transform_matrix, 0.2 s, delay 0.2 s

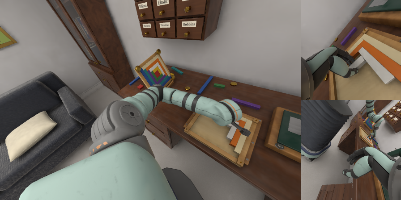R 398 -368 77, -1 0 -100, 1 100 0, 26, tips 13 20 104, 20 59 105, 6 59 105. L 509 181 24, 0 0 -100, -94 -33 0, 15, tips 12 -24 104, 20 -52 105, 5 -52 105. Base. Head 63 41. Camera 165 74 520, 17 67 -72, 86 -45 -21
right matrix: -1.000 0.005 -0.006 0.398 0.005 1.000 0.001 -0.368 0.006 0.001 -1.000 0.077; gripper: 0.026; thumb: 0.013 0.020 0.104; index: 0.020 0.059 0.105; middle: 0.006 0.059 0.105
left matrix: 0.331 -0.944 0.001 0.509 -0.943 -0.331 -0.005 0.181 0.005 0.001 -1.000 0.024; gripper: 0.015; thumb: 0.012 -0.024 0.104; index: 0.020 -0.052 0.105; middle: 0.005 -0.052 0.105
base: 0.000 0.000 0.000
head: 1.099 0.722

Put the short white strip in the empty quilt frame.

right matrix: -1.000 0.006 -0.005 0.399 0.006 1.000 -0.001 -0.368 0.005 -0.001 -1.000 0.078; thumb: 0.012 0.021 0.104; index: 0.020 0.058 0.105; middle: 0.006 0.058 0.105
left matrix: 0.331 -0.944 0.001 0.509 -0.944 -0.331 -0.006 0.181 0.006 0.001 -1.000 0.023; gripper: 0.020; thumb: 0.012 -0.021 0.104; index: 0.020 -0.055 0.105; middle: 0.005 -0.055 0.105
